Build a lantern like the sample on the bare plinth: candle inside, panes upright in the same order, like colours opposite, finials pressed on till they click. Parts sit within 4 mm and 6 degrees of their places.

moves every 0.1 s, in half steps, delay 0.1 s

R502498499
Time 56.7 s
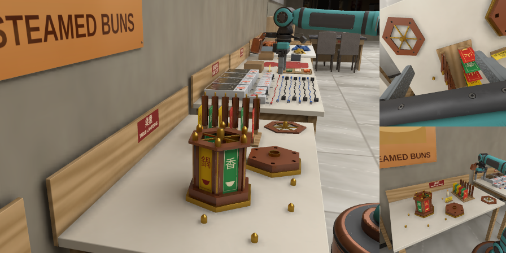C517 R607569667500600500466500406110

E497510
E491535
E482568
E475597
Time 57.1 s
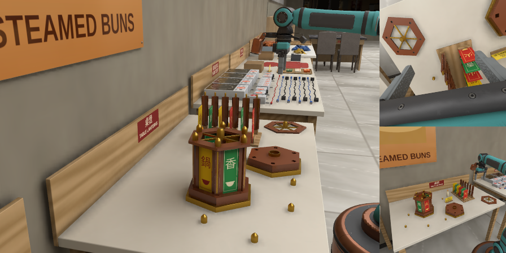C517 R607569667500600500466500406110

E471612
E472607
E478583
hold
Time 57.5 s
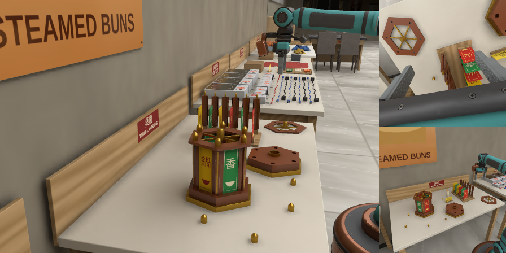C517 R607569667500600500466500406110

hold
hold
hold
hold
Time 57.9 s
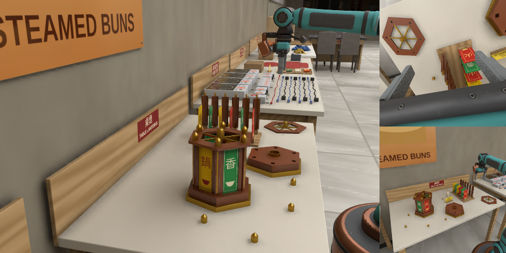C517 R607569667500600500466500406110

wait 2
R480496490500500500460
R455498480500500500460
R423510468500500500460
R398526458500500500471
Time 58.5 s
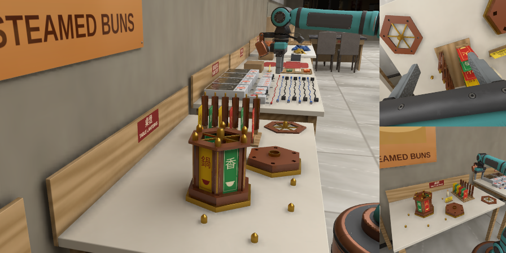C517 R602569666500600500466500406076

R379542452
R369550447
R366556446
R366558446
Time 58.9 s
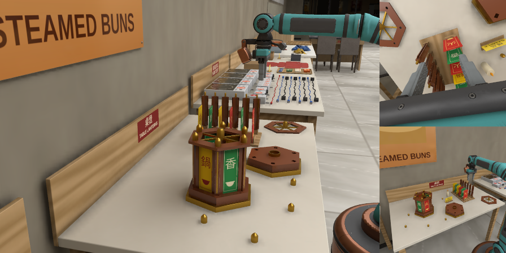C517 R581577658501600500466500406058

R364560447
R364562447
R366564446
R367566448
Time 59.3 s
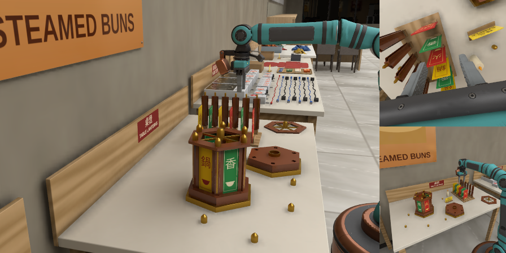C517 R560586650501600500466500406058

R369568449
R372572450
R379576452
R392578458
